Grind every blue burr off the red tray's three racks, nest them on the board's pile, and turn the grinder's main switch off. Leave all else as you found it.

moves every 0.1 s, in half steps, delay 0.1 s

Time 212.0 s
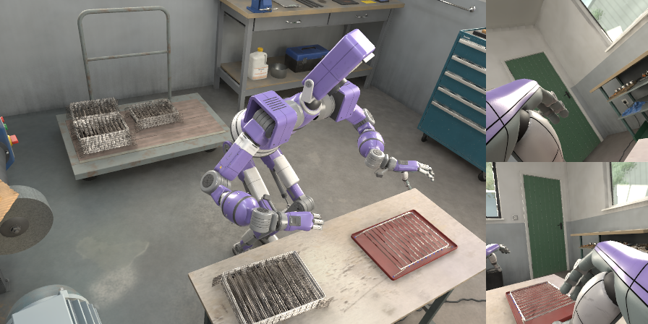C538 R589751492558561554582454464036t515521624i521572626m504572625r488573622e500751531 L722756564570568477435574518086t515504624i521402625m504403625r488402622e675737656

hold
hold
hold
hold
hold
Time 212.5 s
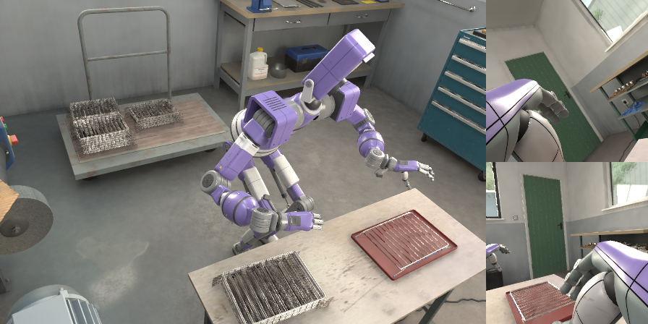C538 R589751492558561554582454464036t515521624i521572626m504572625r488573622e500751531 L722756564570568477435574518086t515504624i521402625m504403625r488402622e675737656

hold
hold
hold
hold
hold
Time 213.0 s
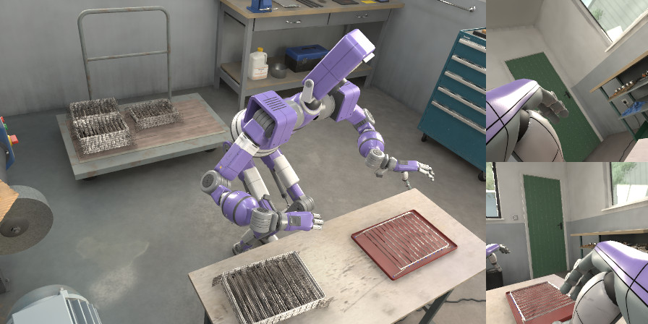C538 R589751492558561554582454464036t515521624i521572626m504572625r488573622e500751531 L722756564570568477435574518086t515504624i521402625m504403625r488402622e675737656

hold
hold
hold
hold
hold
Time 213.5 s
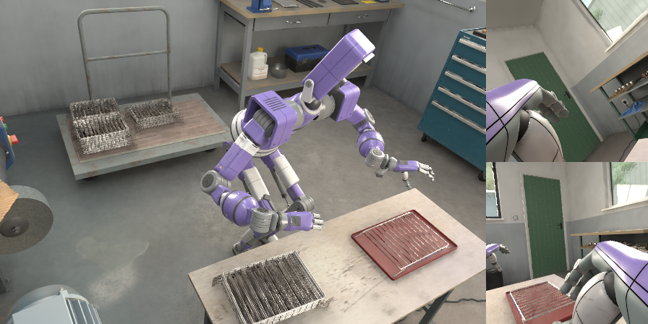C538 R589751492558561554582454464036t515521624i521572626m504572625r488573622e500751531 L722756564570568477435574518086t515504624i521402625m504403625r488402622e675737656

hold
hold
L499502498
L496508486498494509500
L493518473497486518500
